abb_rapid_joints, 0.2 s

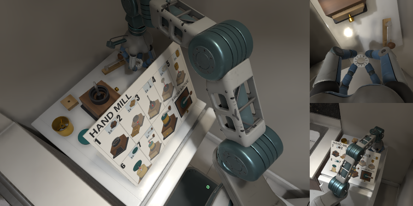R joints 34 -17 38 68 -2 71 55, 664 -232 118, 5 0 -100, 34 -94 2, 40, tips 0 -30 157, 28 0 157, 0 29 157, -30 0 157. Torso joints 576. Base. Camera 335 161 696, 25 -42 -87, -82 -57 5
MoveAbsJ [34.0,-16.6,37.9,67.9,-2.4,71.4,54.8], vmax, fine, tool0;
g_MoveTo 39.6;
Set_thumb [0.0,-29.7,156.7];
Set_index [28.5,0.0,157.0];
Set_middle [0.0,29.0,157.0];
Set_ring [-30.1,0.0,156.6];
Set_torso [576.2];
Set_base [0.0,0.0,0.0];

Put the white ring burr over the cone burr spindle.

MoveAbsJ [31.3,-16.5,35.2,64.9,-4.6,76.4,56.7], vmax, fine, tool0;
g_MoveTo 25.0;
Set_thumb [0.0,-25.7,155.5];
Set_index [22.0,0.0,154.9];
Set_middle [0.0,22.3,154.8];
Set_ring [-23.4,0.0,154.4];
